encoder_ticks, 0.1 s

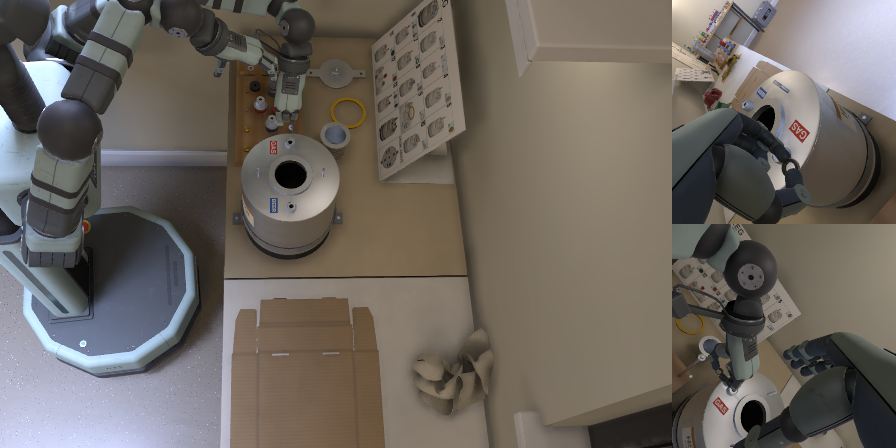R joints 162 -5 65 72 74 -42 -14, 447 33 1215, 0 0 -100, 100 0 0, 81, tips 13 -10 103, 18 89 104, 3 90 105, -11 90 102. L joints 130 4 9 62 -64 -61 -40, 523 51 1023, -2 1 -100, 22 98 1, 4, tips 15 -26 91, 16 -48 91, 5 -37 54, -9 -35 49. Torso joints 654. Base. Camera 413 -730 2264, 14 38 -91, 99 -14 9
3893,1988,2784,2872,2890,1574,1885,81,13,-10,103,18,89,104,3,90,105,-11,90,102,3526,2091,2155,2749,1322,1359,1595,4,15,-26,91,16,-48,91,5,-37,54,-9,-35,49,654,0,0,2048

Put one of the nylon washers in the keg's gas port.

3895,1989,2786,2874,2891,1573,1885,81,13,-10,103,18,89,104,3,90,105,-11,90,102,3389,2079,2386,2562,1392,1137,1545,0,15,-31,89,16,-46,90,5,-37,54,-9,-36,48,654,0,0,2048
